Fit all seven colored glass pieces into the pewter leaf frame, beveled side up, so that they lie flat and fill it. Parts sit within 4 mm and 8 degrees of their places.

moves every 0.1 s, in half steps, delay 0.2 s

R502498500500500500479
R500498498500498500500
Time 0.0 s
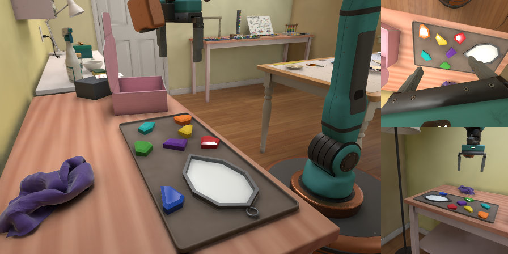C525 R493529412500600500573500432110

R497502495500492500471
R486516485500478500500
R470538474500456500500
R450574459500432500500
R433610445500410500500
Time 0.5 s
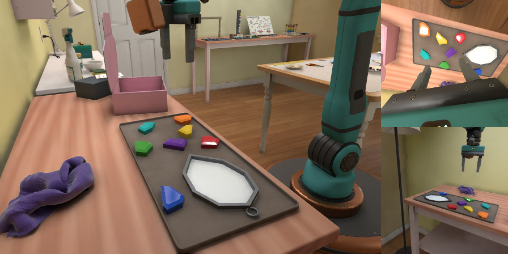C525 R491530411500600500577500436069

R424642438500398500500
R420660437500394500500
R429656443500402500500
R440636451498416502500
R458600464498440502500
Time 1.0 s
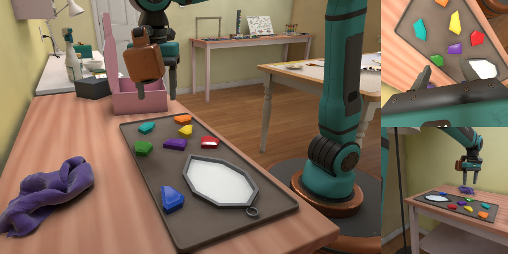C525 R477554400501600501600500493069

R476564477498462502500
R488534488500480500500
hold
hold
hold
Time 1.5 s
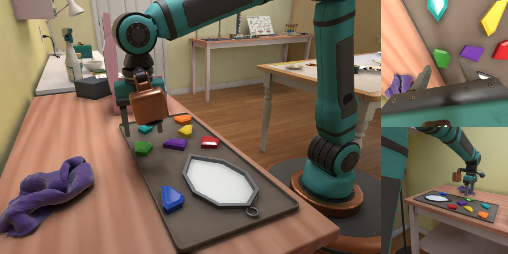C525 R470571394500600500596500528069

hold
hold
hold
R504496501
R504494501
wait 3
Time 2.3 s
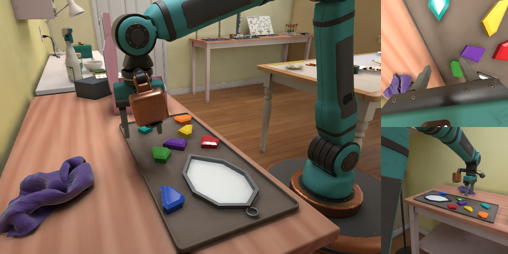C525 R470572394500600500596500528069

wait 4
R515498495
R527498486
R545498477500498502500
R554498469
R556498469
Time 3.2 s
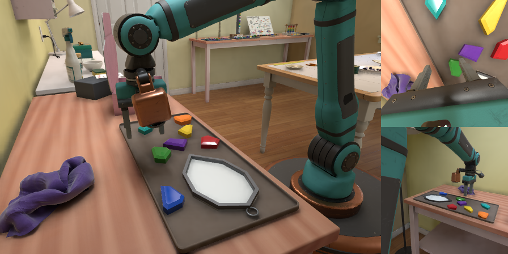C525 R472572393500600500596500528069

R547500474
R534504482
R522510488
R511522494
R507532497
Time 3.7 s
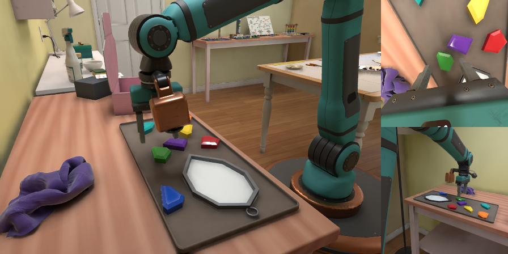C525 R481572388500600500596500529069

R504538501
R504536501
R502526500
R502518500
hold
